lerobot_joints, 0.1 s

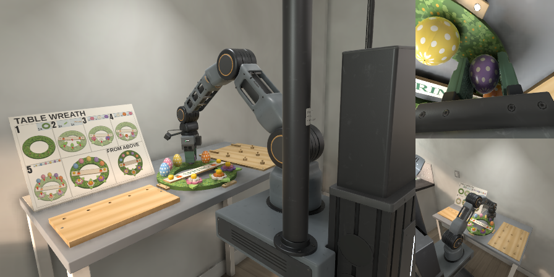R joints -1 37 90 0 53 -45, 569 9 28, 0 0 -100, 71 -70 0, 36. Torso joints 454. Base. Camera -385 625 347, 78 -58 -21, -61 -79 -6
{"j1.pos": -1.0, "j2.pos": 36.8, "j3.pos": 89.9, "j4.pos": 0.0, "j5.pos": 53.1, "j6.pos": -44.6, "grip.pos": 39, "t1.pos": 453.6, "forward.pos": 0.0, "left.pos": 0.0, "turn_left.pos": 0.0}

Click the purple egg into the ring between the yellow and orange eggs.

{"j1.pos": -0.9, "j2.pos": 36.8, "j3.pos": 89.8, "j4.pos": -0.1, "j5.pos": 53.2, "j6.pos": -44.6, "grip.pos": 51, "t1.pos": 453.8, "forward.pos": 0.0, "left.pos": 0.0, "turn_left.pos": 0.0}
